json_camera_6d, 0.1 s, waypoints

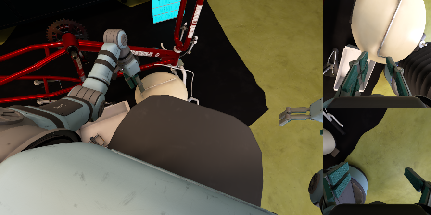R 475 65 593, 0 43 90, 94 32 -15, 120. L -106 -95 756, 20 55 81, 70 50 -51, 45. Camera 1072, 0 -43 -90
{"right": {"position": [0.475, 0.065, 0.593], "rotation": [0.352, -0.844, 0.404, 0.936, 0.316, -0.154], "gripper": 0.120}, "left": {"position": [-0.106, -0.095, 0.756], "rotation": [0.687, -0.666, 0.290, 0.700, 0.499, -0.512], "gripper": 0.045}}

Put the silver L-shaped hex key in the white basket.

{"right": {"position": [0.475, 0.065, 0.593], "rotation": [0.351, -0.844, 0.404, 0.936, 0.317, -0.152], "gripper": 0.120}, "left": {"position": [-0.071, -0.116, 0.749], "rotation": [0.889, -0.426, 0.169, 0.448, 0.727, -0.521], "gripper": 0.045}}
